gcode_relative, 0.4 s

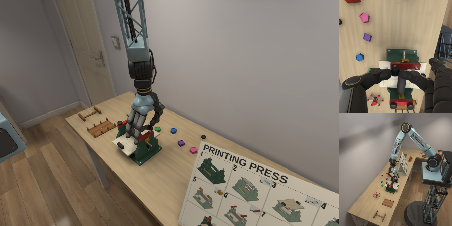R 574 -76 157, 0 0 -100, -99 14 0, 15, tips 0 -21 158, 30 95 177, 0 17 160, -30 95 176. Base. Camera 148 -519 640, 66 50 -56, 58 -81 -3

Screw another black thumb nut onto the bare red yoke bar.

G91 G1 X0.1 Y-1.8 Z-6.7 A0.0 B0.0 C0.0 S0.8
